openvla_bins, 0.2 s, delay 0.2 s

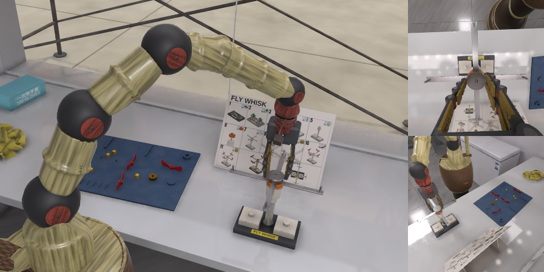R 227 108 1375, -4 83 55, -95 -21 25, 49. Base. Camera 1094, 4 -83 -55

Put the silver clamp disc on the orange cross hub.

128 131 130 128 128 128 76 128 128 128
